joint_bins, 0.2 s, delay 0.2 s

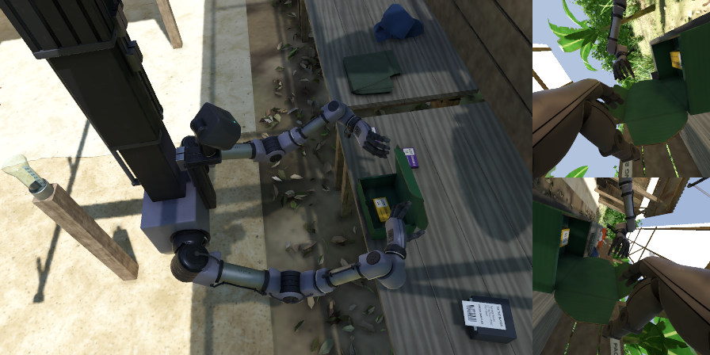R joints 56 10 70 83 -69 -121, 767 -150 204, 89 42 -19, -36 89 28, 82, tips 15 -1 124, 25 96 126, 5 95 125, -15 95 122, -38 94 107. L joints 59 13 63 88 -72 -126, 772 170 203, 87 -45 -19, 39 87 -29, 83, tips 15 2 125, 25 -96 126, 5 -95 125, -15 -96 121, -38 -93 108. Torso joints 261. Base. Camera 343 -723 1346, -3 59 -81, 99 -10 -11

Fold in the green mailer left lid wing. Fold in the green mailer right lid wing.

126 125 129 115 122 113 234 128 128 128 128 128 128 128 128 128 128 128 128 128 128 128 126 126 130 115 122 111 235 128 129 128 128 128 128 128 128 128 128 128 128 128 128 128 128 128 128 128
